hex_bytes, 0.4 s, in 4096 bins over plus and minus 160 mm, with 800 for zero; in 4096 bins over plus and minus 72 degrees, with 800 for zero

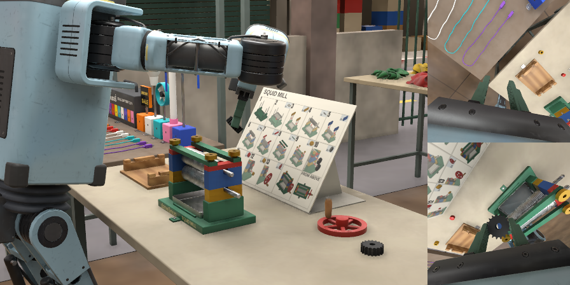R 52 325 1623, -31 95 -8, -6 -11 -99, 42. L -376 225 2084, 0 100 -1, 86 0 -52, 38. Base. Camera 544, 0 23 97, 100 2 0

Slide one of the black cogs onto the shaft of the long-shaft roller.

895BAC76C8206C194FB6A800800800800800800A7A800800800
